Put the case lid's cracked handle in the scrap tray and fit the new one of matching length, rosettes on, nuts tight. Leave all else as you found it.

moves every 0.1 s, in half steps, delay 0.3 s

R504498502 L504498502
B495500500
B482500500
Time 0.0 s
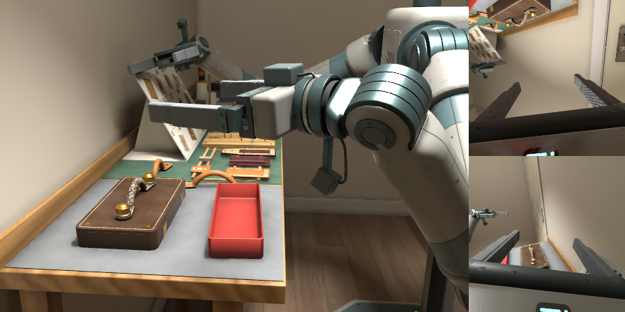C517 R446532549464507407411526536128e536570645 L483529404422507562438508422128e587587385

B466500500
B455500500
B454500500
B463500500
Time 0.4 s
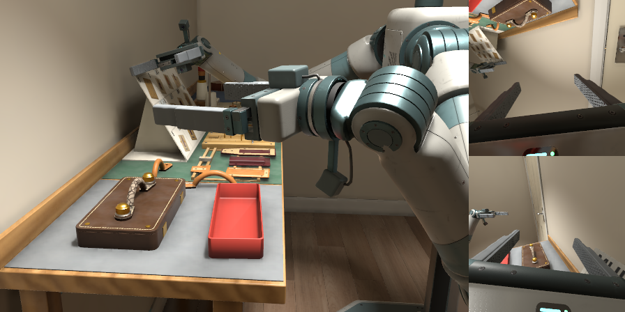C517 R452533548464507407411526536128e543570644 L488530404422507562438509422128e594588385

B481500500
hold
R489506503 L489502503
hold
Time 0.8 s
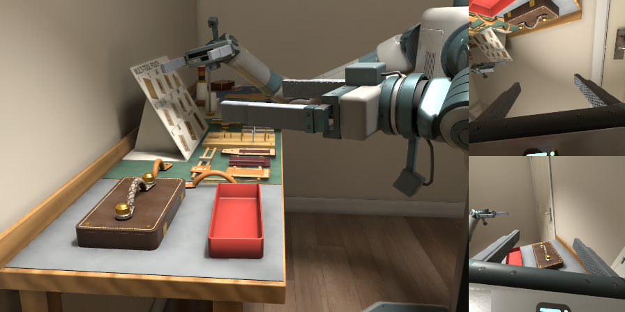C517 R470531546464507407410525537128e558570642 L506529401422507562438508422128e609587383

hold
hold
hold
hold
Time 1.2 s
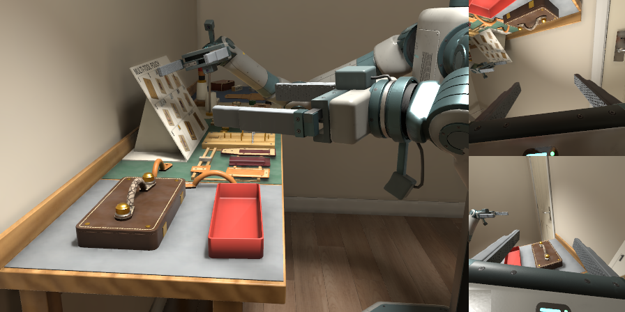C517 R467532546464507407411526536128e557570642 L503530402422507562438509422128e608587383

hold
hold
hold
L476500523483502506460
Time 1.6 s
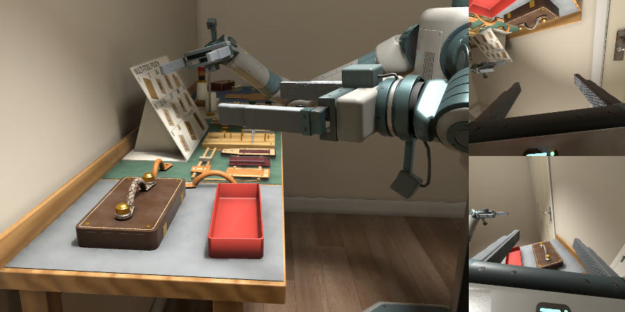C517 R468532546464507407411526536128e557570642 L504530402422507562438509422128e609587383

L444504547465504510460
L412510573444508515460
L393514587430510516460
L388522591420516513460
L391528591416518511475
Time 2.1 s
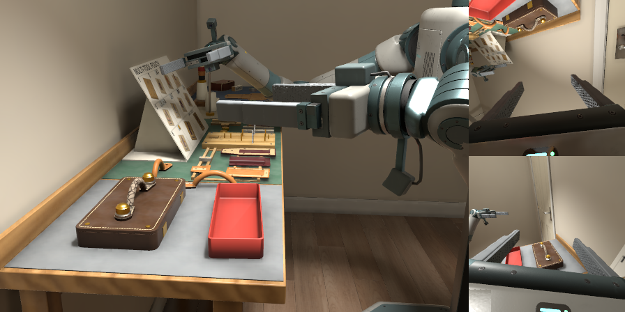C517 R468532546464507407411526536128e557570642 L501530404422509562438502422098e607586382

L401532580420520509500
L419534565428522506500
L433532552438522505500e428396481
L442530543444522501500e420422500
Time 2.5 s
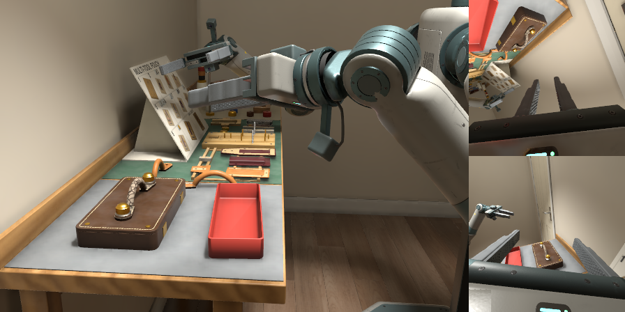C517 R467532546464507407411526537128e557570642 L484533417426528561433469432034e596572375

L446530541447522501500e406456521
L445534543444524499500e388474541
L444538547442530498500e375484557
L443542549438534496500
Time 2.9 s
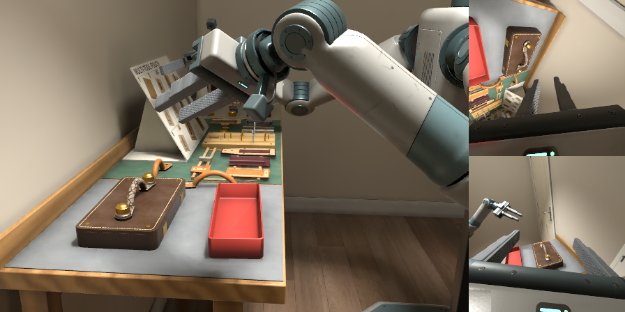C517 R468532546464507407411526537128e557570642 L471539428433549556427446459034e582552371

L441548550436540492500
L436560554427550487500
L435574556418562482500
L438586555415574476500
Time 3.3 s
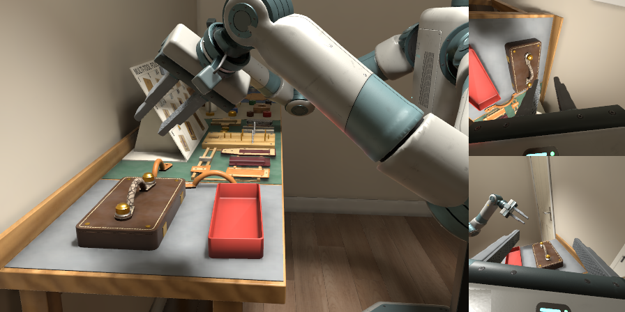C517 R467532546464507407411526537128e557570642 L462546434442566548421439489034e563550380

L446594548416580470500
L458596539424580463500e377434633
L471592528434578462500e396426623
L485584515446570461500e416432611
